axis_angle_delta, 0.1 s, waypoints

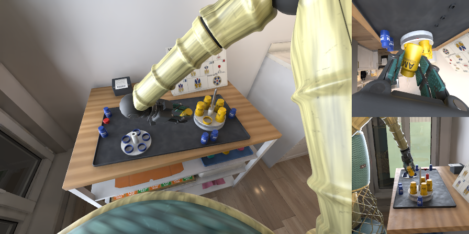R 560 115 943, 55 -67 -49, 83 42 35, 39. Camera 127 23 1373, 67 20 -71, 29 -96 0

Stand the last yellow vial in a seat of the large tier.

position: 1.5 -2.4 -0.2; rotation: -0.71 0.09 0.70 8.3; gripper: 2.7
